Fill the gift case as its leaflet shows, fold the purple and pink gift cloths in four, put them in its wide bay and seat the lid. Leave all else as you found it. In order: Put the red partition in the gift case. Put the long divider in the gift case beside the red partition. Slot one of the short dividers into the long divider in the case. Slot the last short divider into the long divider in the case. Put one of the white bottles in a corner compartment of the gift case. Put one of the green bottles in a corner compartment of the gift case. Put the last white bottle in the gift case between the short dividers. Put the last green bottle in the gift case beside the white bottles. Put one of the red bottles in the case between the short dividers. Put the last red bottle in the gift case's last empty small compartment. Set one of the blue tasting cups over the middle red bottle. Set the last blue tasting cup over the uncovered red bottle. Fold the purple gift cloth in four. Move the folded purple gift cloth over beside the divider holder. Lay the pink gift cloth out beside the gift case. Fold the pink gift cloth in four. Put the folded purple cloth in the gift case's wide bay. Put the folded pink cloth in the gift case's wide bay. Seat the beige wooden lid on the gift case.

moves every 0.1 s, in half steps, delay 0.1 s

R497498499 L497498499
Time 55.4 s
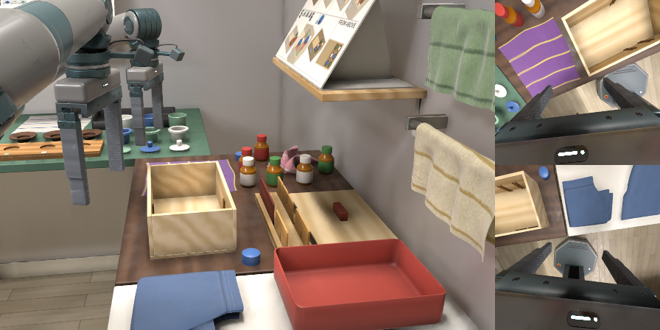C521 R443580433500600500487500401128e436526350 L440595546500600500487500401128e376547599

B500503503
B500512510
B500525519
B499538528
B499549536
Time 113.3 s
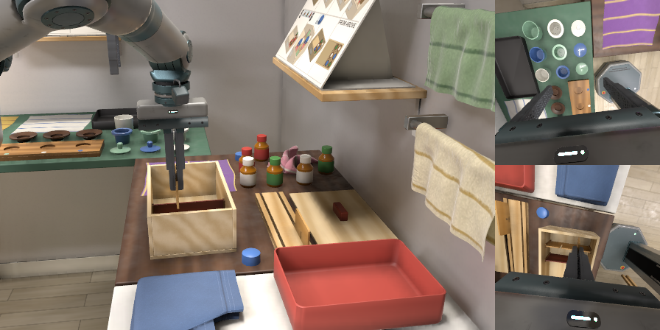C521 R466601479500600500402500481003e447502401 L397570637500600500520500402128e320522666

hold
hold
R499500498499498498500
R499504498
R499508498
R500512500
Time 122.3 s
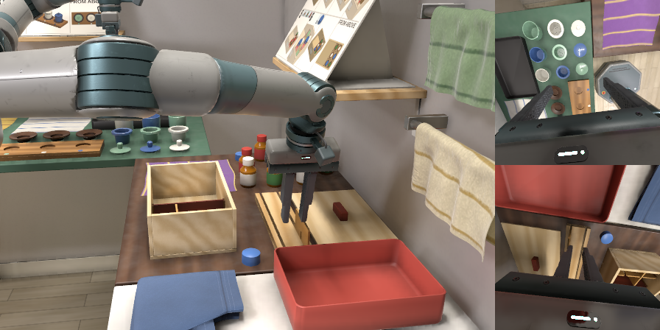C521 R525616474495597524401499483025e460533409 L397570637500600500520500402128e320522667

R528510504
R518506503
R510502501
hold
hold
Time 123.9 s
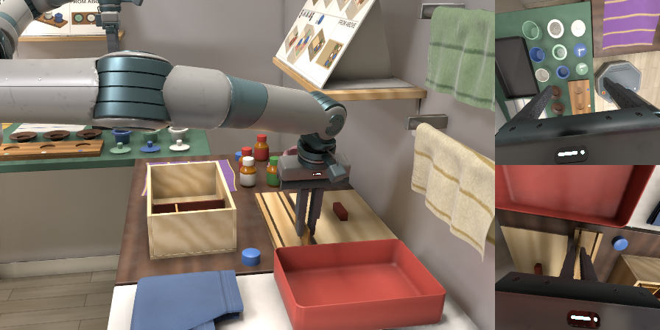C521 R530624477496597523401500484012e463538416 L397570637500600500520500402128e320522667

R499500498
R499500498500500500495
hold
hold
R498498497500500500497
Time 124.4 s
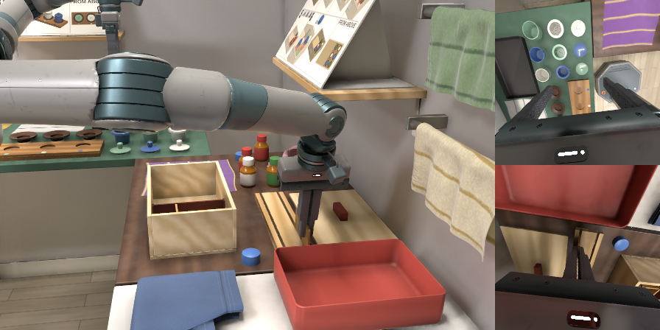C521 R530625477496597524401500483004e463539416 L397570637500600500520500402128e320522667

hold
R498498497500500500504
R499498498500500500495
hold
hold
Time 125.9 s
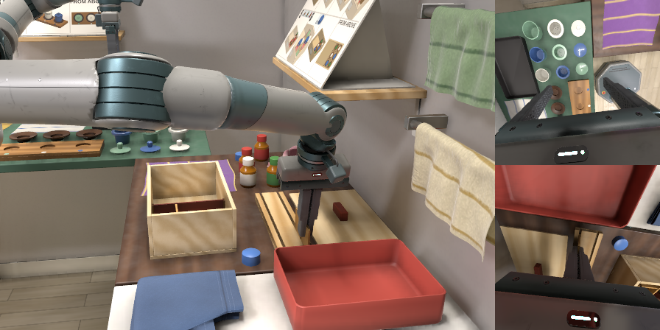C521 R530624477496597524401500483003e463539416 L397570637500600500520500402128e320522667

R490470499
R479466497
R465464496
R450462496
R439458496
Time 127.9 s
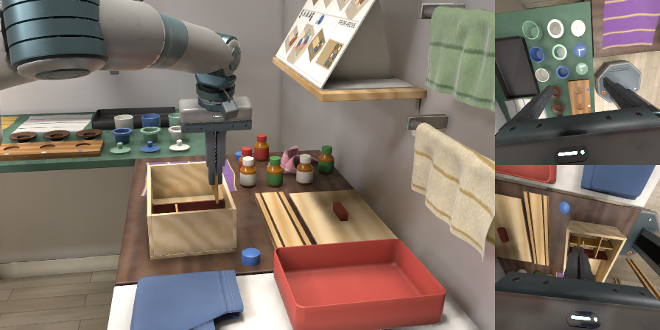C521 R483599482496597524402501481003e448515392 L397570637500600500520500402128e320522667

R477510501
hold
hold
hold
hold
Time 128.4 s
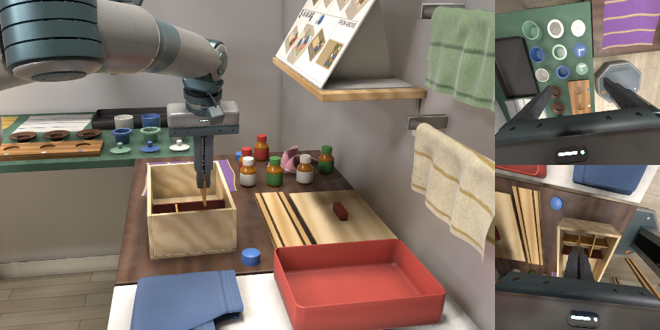C521 R479601483495597524402500480003e447516391 L397570637500600500520500402128e320522667

hold
R499502498
R497506499
R497510499
R497512499
R497514499
R499514498
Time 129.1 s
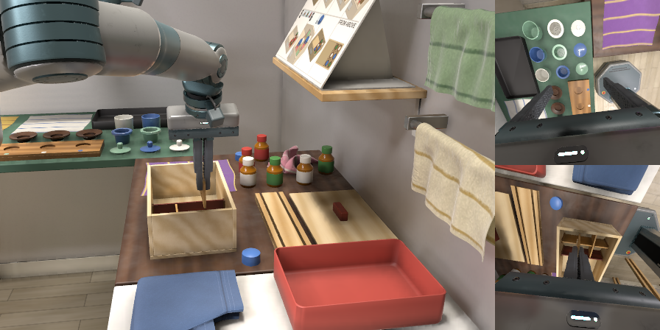C521 R478602483495597524402500480003e447517391 L397570637500600500520500402128e320522667

R499514498
R499514498
R499514498
R499514498
R499514498
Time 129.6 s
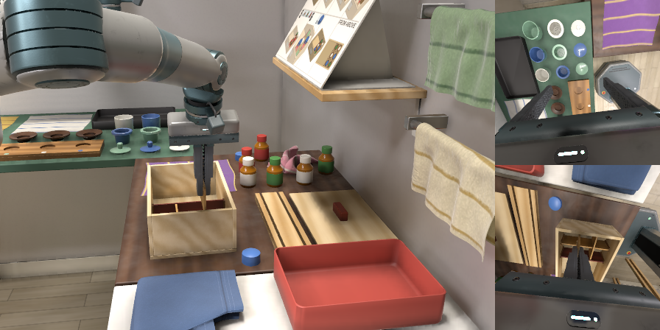C521 R478605483495597524402500480003e448518391 L397570637500600500520500402128e320522667

R499514498
R497514499
R497514499
R496514498
R498514497
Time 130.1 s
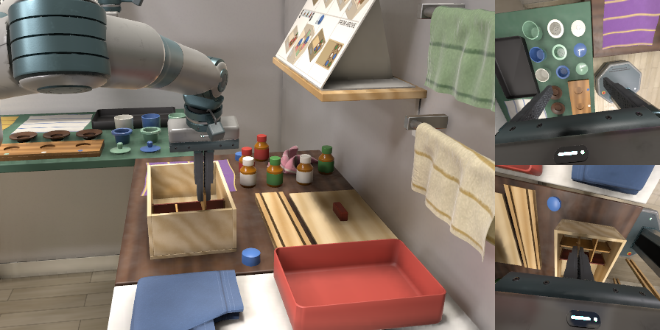C521 R478608483495597524402500480003e449520392 L397570637500600500520500402128e320522667

R498514497
R499514498
R499514498
R499514498
R499514498e505502508
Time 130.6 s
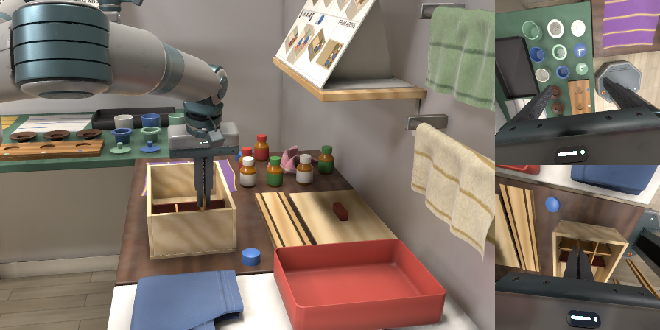C521 R478611483495597524402500480003e449521392 L397570637500600500520500402128e320522667

R499514498
R499514498
R499514498
R499514498
R499514498
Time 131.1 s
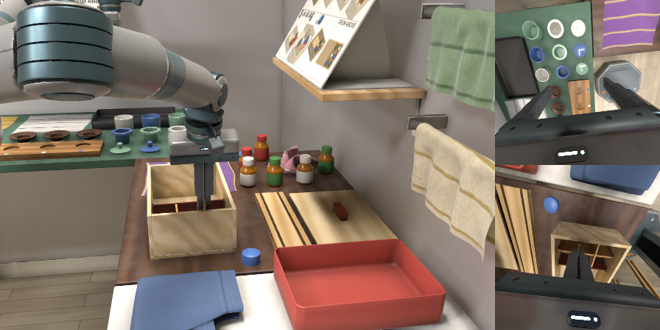C521 R478615483495597524402500480003e450522392 L397570637500600500520500402128e320522667

R499514498
R499514498
R499514498
R497514499
R496514498
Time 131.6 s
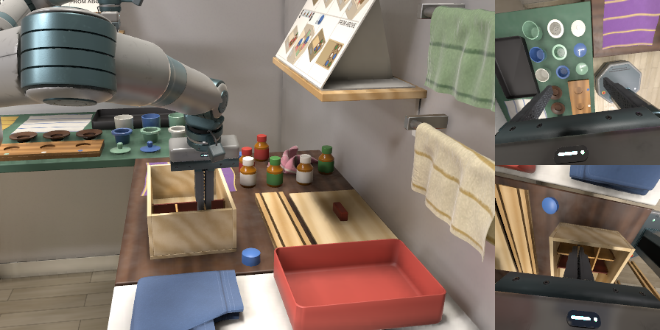C521 R479618483495597524402500480003e450524393 L397570637500600500520500402128e320522667

R498514497
R499514498
R499514498
R499514498
R499514498
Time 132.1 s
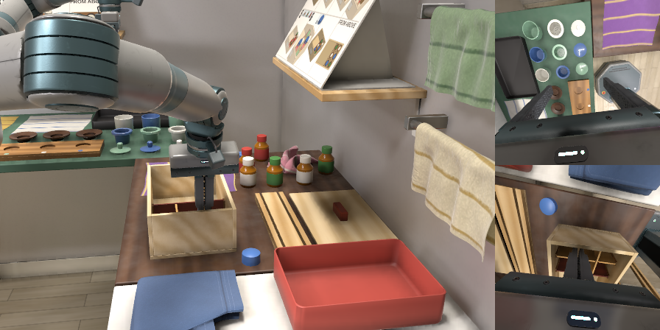C521 R478621483495597524402500480003e451525393 L397570637500600500520500402128e320522667

R499514498
R499514498
R497514499
R499512498
R499512498
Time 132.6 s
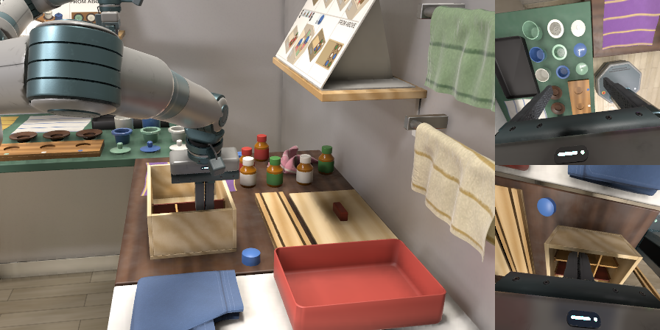C521 R479624483495597524402500480003e452527393 L397570637500600500520500402128e320522667

R499498498
hold
hold
hold
hold
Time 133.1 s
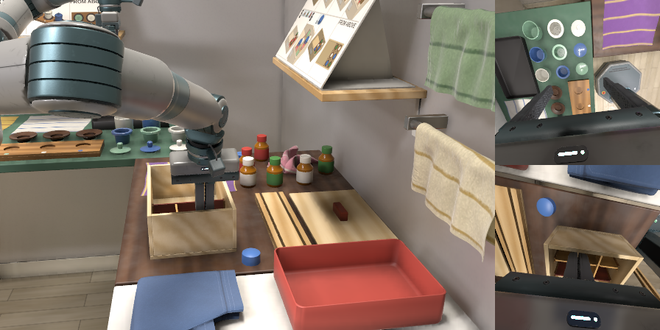C521 R479624483495597524402500481003e452527394 L397570637500600500520500402128e320522667

hold
R498498497500500500510
R498498497500500500504
R499498498500500500509
hold
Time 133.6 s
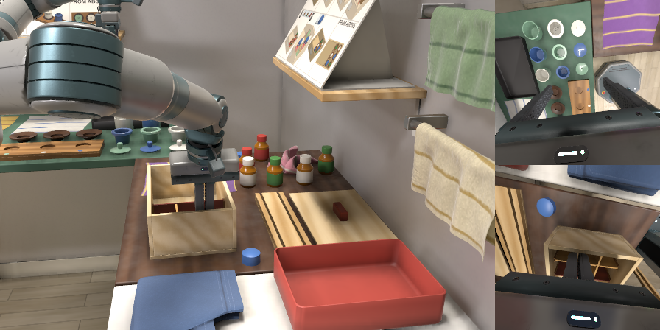C521 R478624483495597524402500480004e452528393 L397570637500600500520500402128e320522667

hold
hold
R497498499500500500508
R496492498
R498482497500500500503
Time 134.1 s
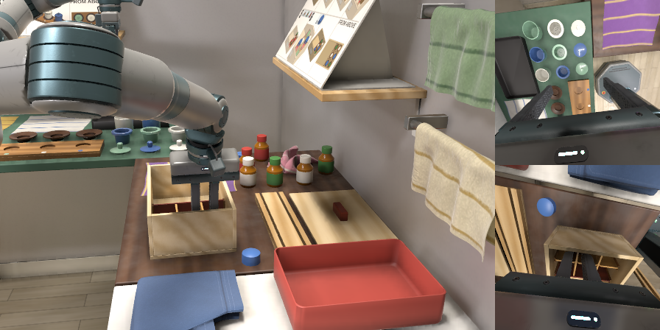C521 R479624483495597524402500480020e452527393 L397570637500600500520500402128e320522667

R498460497
R499440498
R499426498
R499424498500500500503
R499434498e490464499
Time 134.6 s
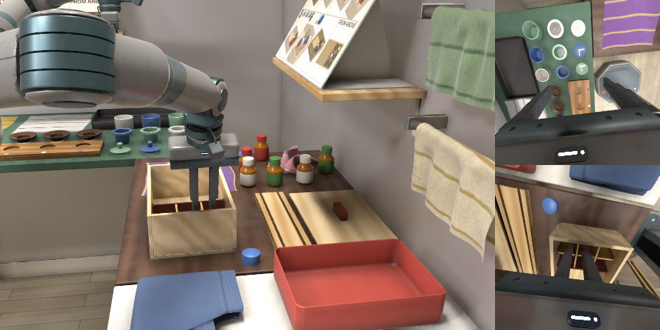C521 R479615483495597524402500481026e450524392 L397570637500600500520500402128e320522667

R499450498e494474502
hold
R499486498
hold
hold
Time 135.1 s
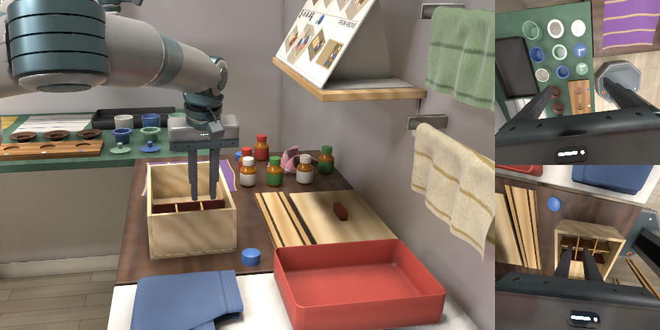C521 R479607483495597524402500481026e449519391 L397570637500600500520500402128e320522667

hold
R505498492497500499503
R514498484494500499509
R533498470489500497500
R549500457483500496509
R566500444478500495500
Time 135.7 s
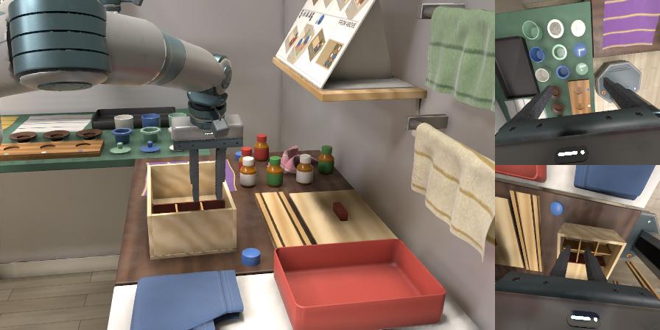C521 R482607480496598521402500480044e449519392 L397570637500600500520500402128e320522667

R578500437472498494506
R581506437472498494500e517490539
R578516444475500494500e521494544
R565534457482500495500
R553548471488500496500
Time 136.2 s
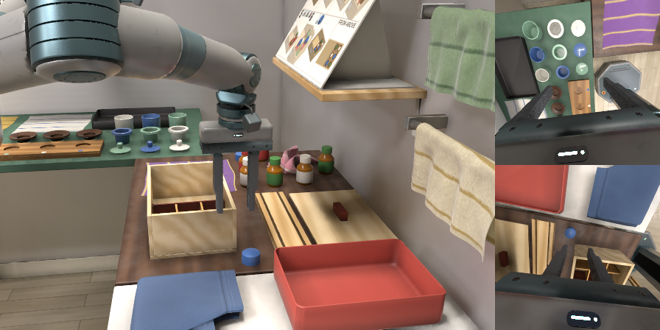C521 R497609469499600504402500480050e451517397 L397570637500600500520500402128e320522667

R535564485
R524570492496500498503
R512570497
R503562498
R501548497
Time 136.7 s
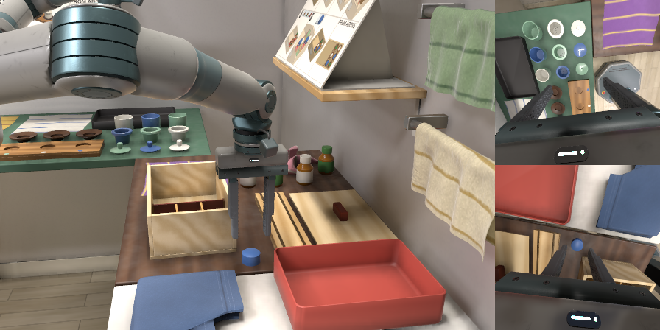C521 R503621467500600500402500480053e455523402 L397570637500600500520500402128e320522667

R499534498
R499518498
hold
hold
hold
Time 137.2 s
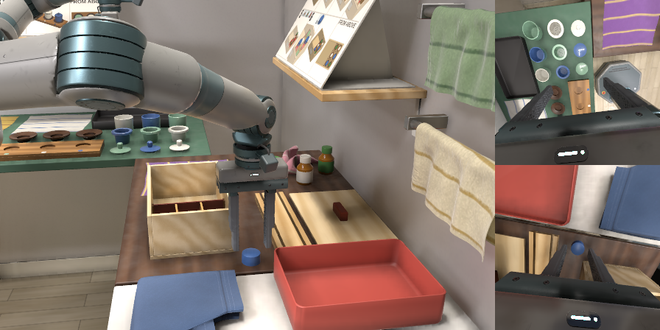C521 R503627467500600500402500480053e456527403 L397570637500600500520500402128e320522667

R499504498
R499508498500500500497
R499516498
R496522498500500500496
R496528498
R496530498502500499495
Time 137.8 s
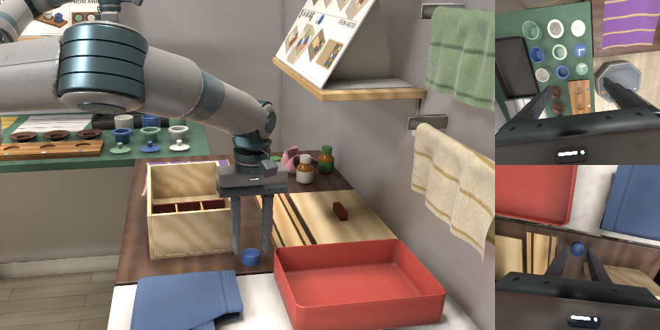C521 R503630467500600500402500480046e457528403 L397570637500600500520500402128e320522667

R499524498
R499518498502500499495
hold
R499506498500502500495
hold
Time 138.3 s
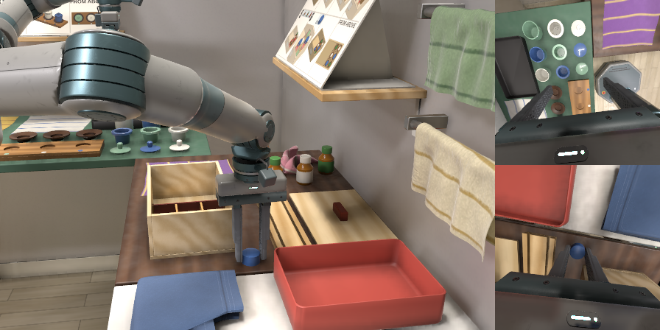C521 R503633467500600500402501480037e457531403 L397570637500600500520500402128e320522667

R499504498500500500495
Re504496510
R498504497500500500504
hold
hold
hold
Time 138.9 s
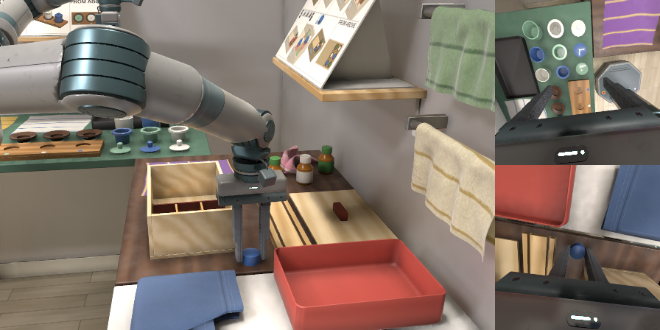C521 R503633467500600500402500481036e457530404 L397570637500600500520500402128e320522667

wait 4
R499500498
R498494497
R498484497
R500470496
R498454494
R499442487
R497432476
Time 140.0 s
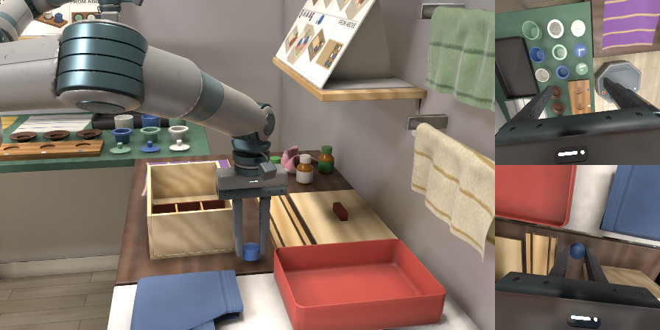C521 R503629466501600500402501481036e457528403 L397570637500600500520500402128e320522667

R495424465
R493416452
R490412443
R488414432
R483420424e457466442
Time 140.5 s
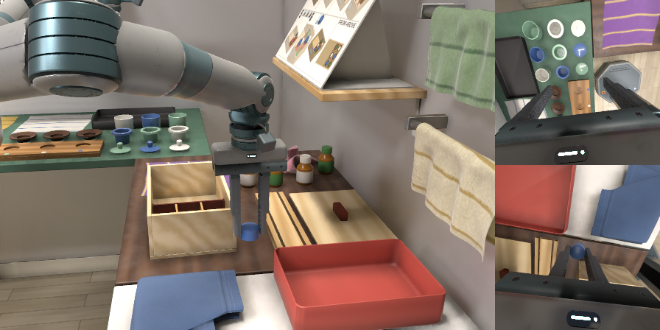C521 R502614458501600500402501481036e451521396 L397570637500600500520500402128e320522667

R476432416
R470442410
R463454403499500503500
R461462401
R462470406
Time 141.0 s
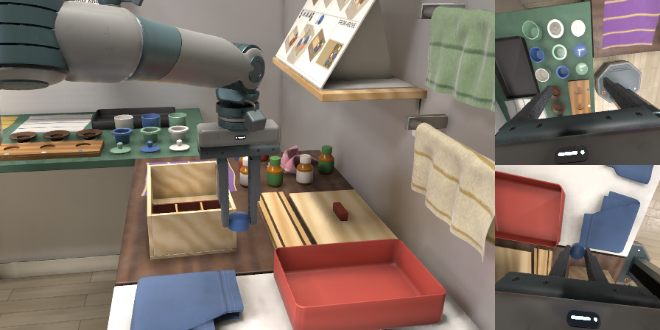C521 R497601442501600500402501481036e441516382 L397570637500600500520500402128e320522667

R466474415
R474480436
R481486455e470498471
R488492474
hold
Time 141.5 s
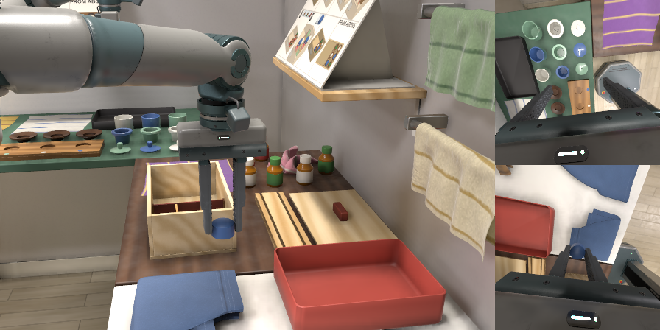C521 R491597428500600501402500481036e430518370 L397570637500600500520500402128e320522667

hold
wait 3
L497500499
L500502500497500499500
L503506501496498498500
L506510501492498495500e498520504
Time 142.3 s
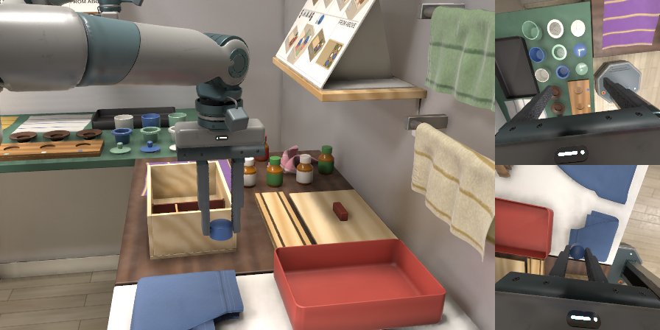C521 R491597427500600500402500481036e429517369 L397570637500600499520499402128e320522667

L507514503490498495500e496528505
L508518502489498493500e496534505
L513522501487498494500
L518526498486498492500
L524530497483498492500e507554507
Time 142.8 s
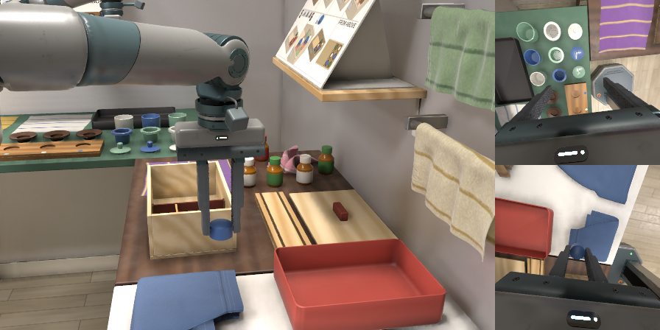C521 R491597427500600500402500481036e429517369 L400574638504600492521491403128e319529668

L529534494480500491500e510564508
L535538492477500491500
L541540486476502489500e521576508
L548542479476502489500e530578507
L556542472476506489500e538582504
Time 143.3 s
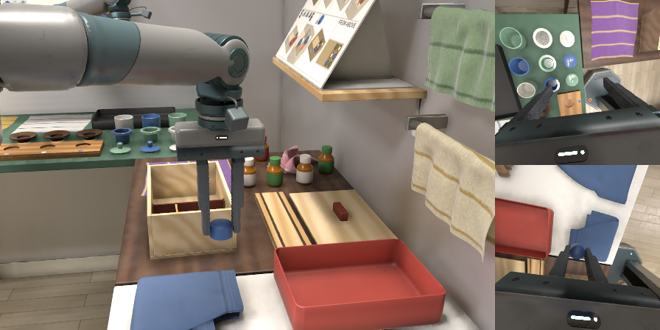C521 R491597427500600500402500481036e429517369 L407581636509597477520476405128e321542669

L565542464476508489500e555586501
L576540455475510487500e566586499
L585538447475512487500e579586495
L590536436478514488500e589580491
L595530429481516488500e600574486
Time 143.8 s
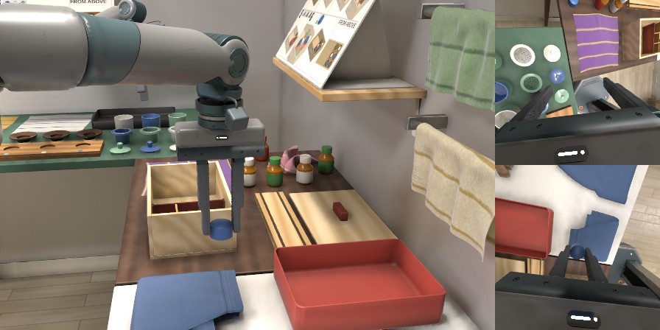C521 R491597427500600500402500481036e429517369 L421589628515591461513459410128e331558669

L595524419482518490500e611562482
L597518410485520491500e617550479
L594514405489520493500e619538475
L591508400492520495500e624522472
L584502400496518498500e626506468
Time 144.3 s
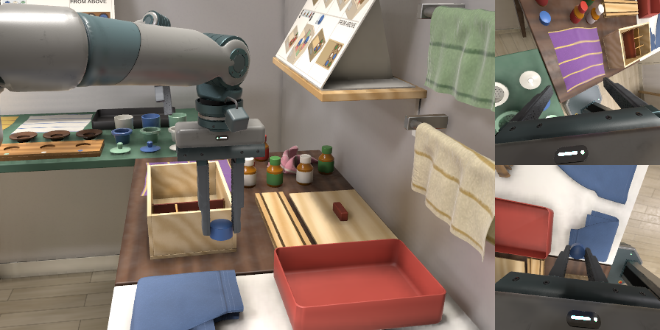C521 R491597427500600500402500481036e429517369 L440594612513585449499449414128e353570666

L575498401501518502500e621496466
L567494404507516503500e621480464
L560492408510514505500e616470462
L553490415513512506500e610458461
L547488421518512505500e603448461
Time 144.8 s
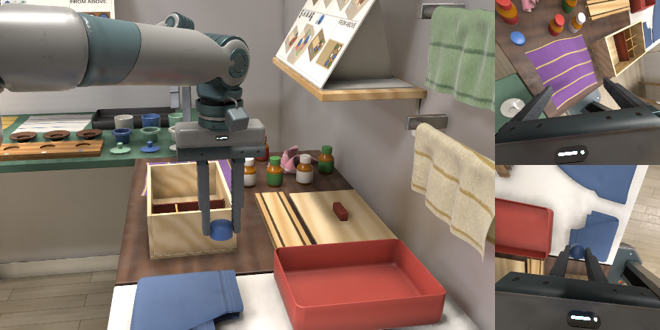C521 R491597427500600500402500481036e429517369 L454594593505586450490450414128e377569659

L541486427519510504500e598444457
L537486434522508505500e589436458
L535484443524506504500e586434453
L531484452525506503500e577426456
L528482459527504502500e570426454
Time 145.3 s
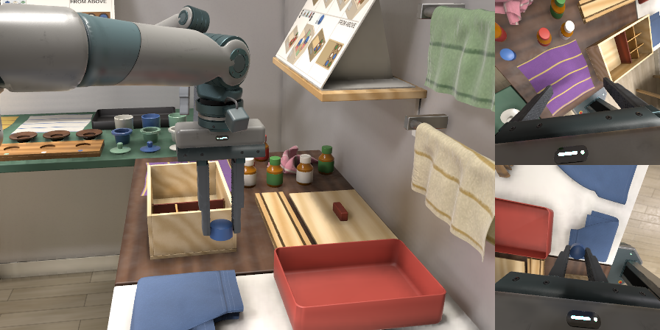C521 R491597427500600500402500481036e429517369 L462592579498593462486463408128e395558651

L525480465526504500500e564426455
Re506498506 L524478471528502499500e557426455
L522480479527502497500e547430458
L521480484525500498500e541434460
R498496501 L519478488524500497500e537436460
